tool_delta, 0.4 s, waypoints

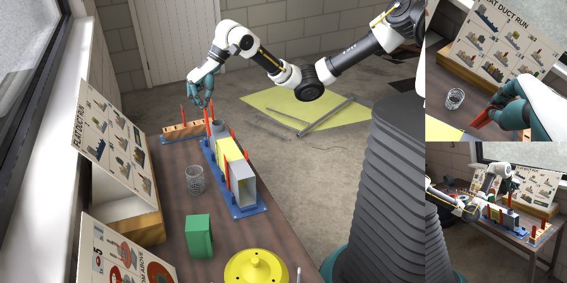R -78 482 925, -1 99 -13, -97 -5 -25, 0, tips 15 43 124, 24 52 125, 6 53 124, -10 43 56, -22 42 51. Base. Camera 1521, -6 56 83, 99 10 0

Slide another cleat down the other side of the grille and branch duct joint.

R515496498501500500500t506536478i494480489m499483489r500500500l500500500 B500500500
